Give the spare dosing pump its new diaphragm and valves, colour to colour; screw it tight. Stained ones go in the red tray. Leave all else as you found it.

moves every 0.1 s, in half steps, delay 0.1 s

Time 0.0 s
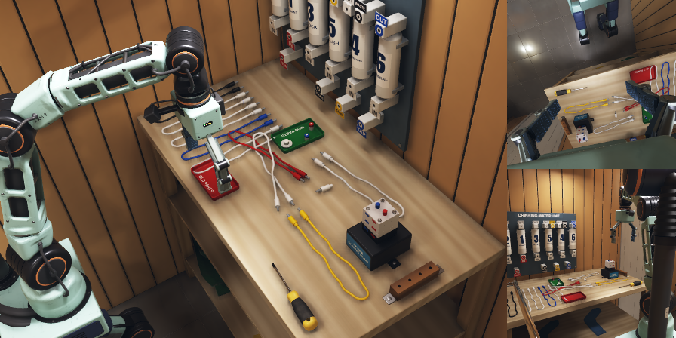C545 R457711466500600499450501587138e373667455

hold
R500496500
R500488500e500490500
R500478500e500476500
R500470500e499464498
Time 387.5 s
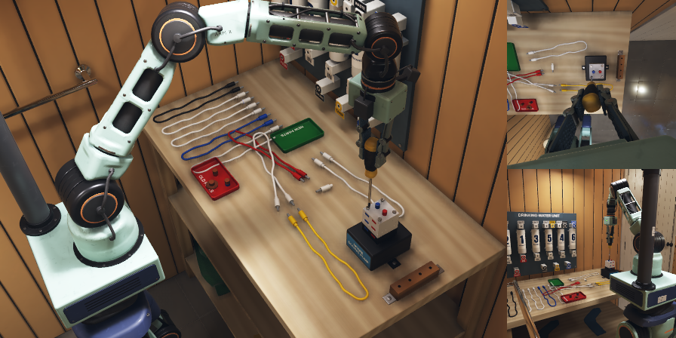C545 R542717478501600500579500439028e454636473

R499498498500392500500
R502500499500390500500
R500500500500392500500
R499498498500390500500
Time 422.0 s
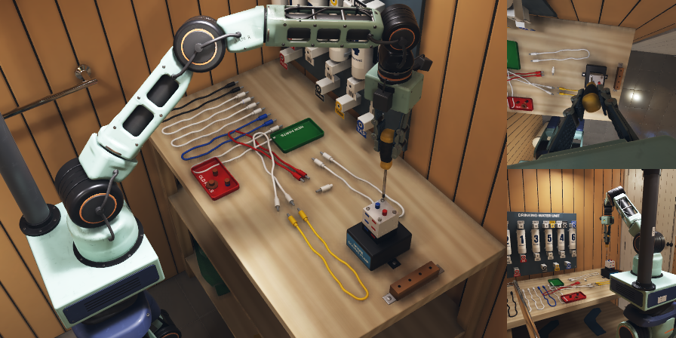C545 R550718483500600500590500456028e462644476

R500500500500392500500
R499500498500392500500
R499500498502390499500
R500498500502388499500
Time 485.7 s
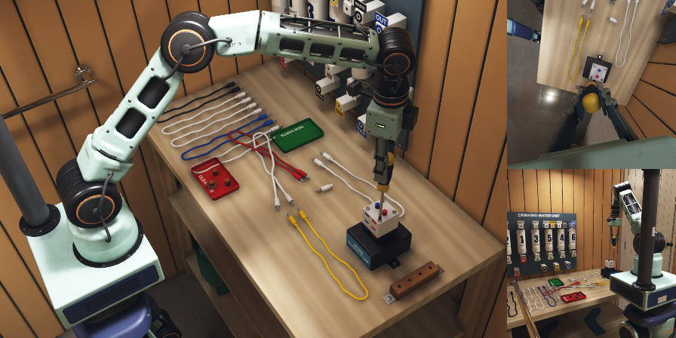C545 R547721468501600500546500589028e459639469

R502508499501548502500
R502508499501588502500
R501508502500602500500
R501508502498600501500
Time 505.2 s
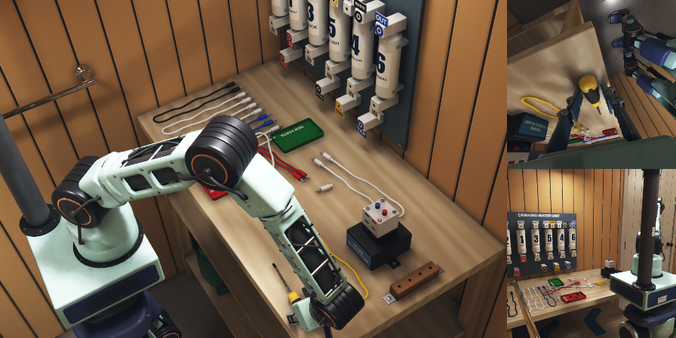C545 R502789428478585547410500457045e472655418

R492412501497500499500
R484406503495498498500
R467406506486500493500
R447410508478500490500
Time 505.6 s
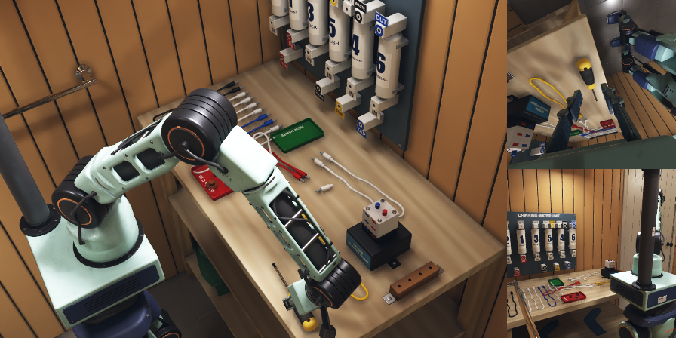C545 R500769428480588544410501457045e459638425

R432422510471500489500
R422430511466500487500
R416434513463500486500
R416436513463498486500
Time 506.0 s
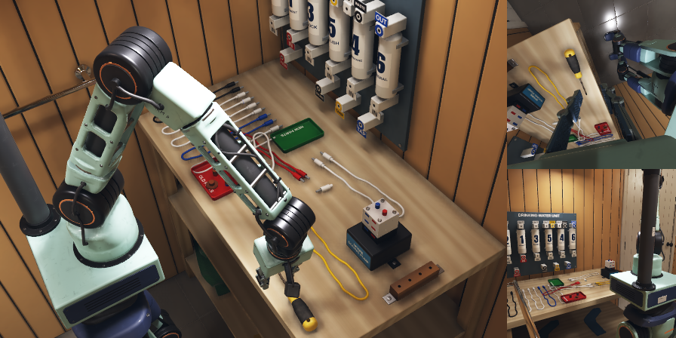C545 R484752430491597523409501458045e430618439

R428446510468498488500
R443458505474500492500
R470476502485500496500
hold
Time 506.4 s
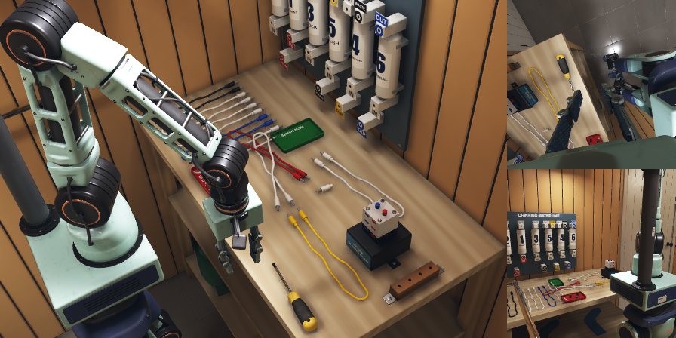C545 R470741432501600501410501457045e403613444

hold
hold
hold
hold
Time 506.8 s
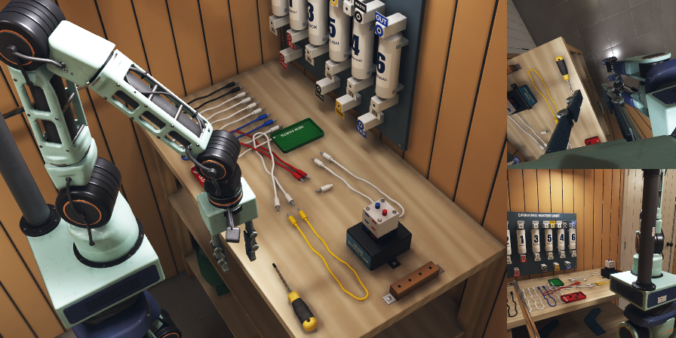C545 R470741432500600500410501457045e404613444

R500500500
hold
hold
hold
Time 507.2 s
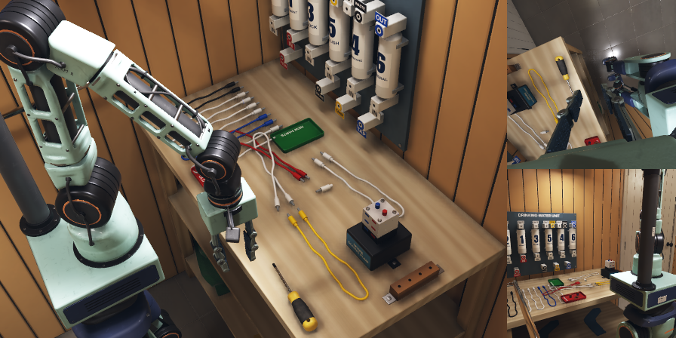C545 R470741432500600500410500457045e404613444

hold
hold
hold
hold
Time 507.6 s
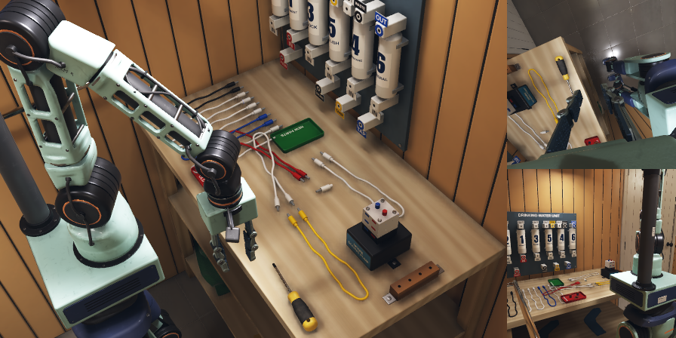C545 R470741432500600500410500457045e404613444

done
